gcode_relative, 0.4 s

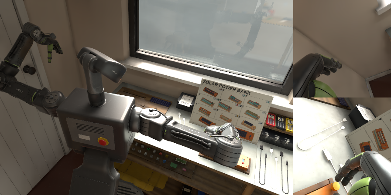R 292 -517 52, 3 0 -100, 88 47 2, 20, tips 15 30 124, 24 64 126, 6 65 125, -10 40 65, -21 39 59. L 400 445 395, 0 0 -100, -100 0 0, 96, tips 15 12 123, 21 -106 124, 4 -106 125, -13 -107 122, -28 -104 102. Base. Camera -596 -346 1006, 77 17 -62, 24 -97 3

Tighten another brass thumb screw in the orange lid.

T1 G91 G1 X3.8 Y1.5 Z-1.3 A0.1 B1.0 C45.3 S19.5
T2 G91 G1 X0.6 Y-0.4 Z-0.1
